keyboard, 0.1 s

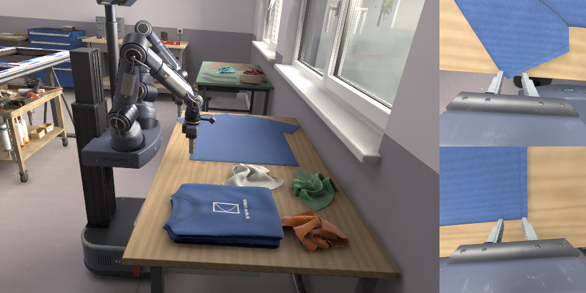R -88 580 1246, 0 100 0, -1 0 -100, 40. L -199 580 1728, 0 100 0, -1 0 -100, 40. Base. Camera 1421, 3 41 91, 100 -7 0

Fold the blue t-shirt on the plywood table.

R> f1 s1 L> f1
